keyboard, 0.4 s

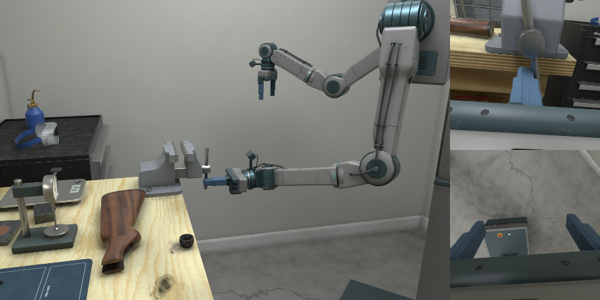R 201 324 1922, 0 100 0, 54 0 84, 110. L -59 488 1216, -97 -2 -22, -22 0 97, 0. Camera 490, 0 30 95, 100 0 0

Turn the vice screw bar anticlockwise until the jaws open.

R> d1 f1 w3 L> a2 r77 w21
